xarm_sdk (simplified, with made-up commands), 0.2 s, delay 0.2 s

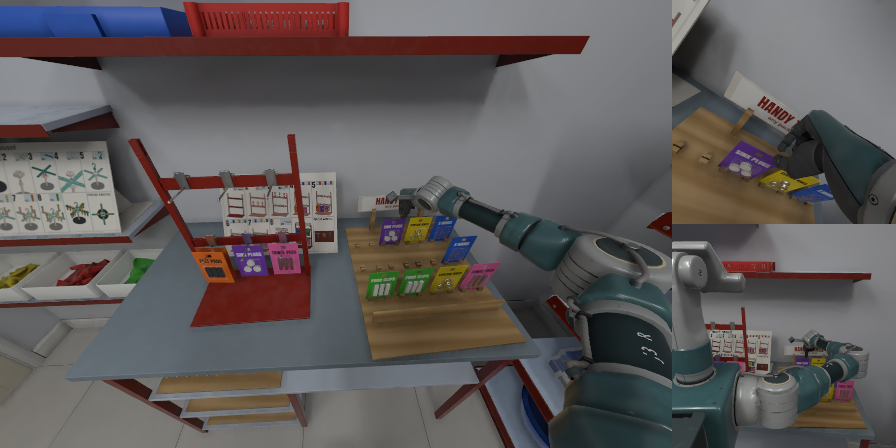R 732 -347 164, 23 -3 -97, 97 -13 23, 0, tips 15 37 125, 16 57 125, 6 43 74, -10 40 66, -22 39 59. Base. Camera 139 -19 628, 77 -12 -63, -16 -99 0
arm.set_servo_cartesian([732.0, -346.5, 163.9, 166.8, 0.1, 82.4])
arm.set_gripper_position(0)
arm.move_thumb(15.2, 36.7, 124.6)
arm.move_index(16.3, 57.2, 125.4)
arm.move_middle(6.4, 43.5, 74.1)
arm.move_ring(-10.2, 40.0, 65.7)
arm.move_little(-21.7, 39.1, 59.1)
base.move(0.0, 0.0, 0.0)

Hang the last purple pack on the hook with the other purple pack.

arm.set_servo_cartesian([733.0, -349.9, 141.1, 166.9, -0.4, 82.4])
arm.set_gripper_position(12)
arm.move_thumb(15.2, 34.7, 124.6)
arm.move_index(16.3, 59.2, 125.4)
arm.move_middle(6.4, 43.3, 74.1)
arm.move_ring(-10.2, 39.9, 65.4)
arm.move_little(-21.5, 39.2, 59.2)
